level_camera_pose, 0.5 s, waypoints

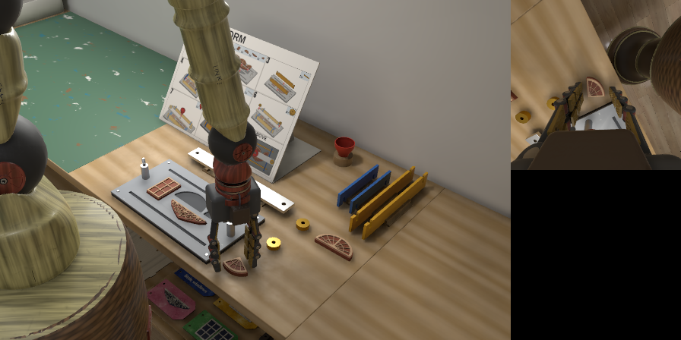R -34 806 781, -1 100 0, -94 -1 -35, 57. Base. Camera 834, 1 60 80, 100 -1 0
R492701445499600500406499465057 B500500500

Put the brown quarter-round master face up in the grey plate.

R492702445500600500406499465033
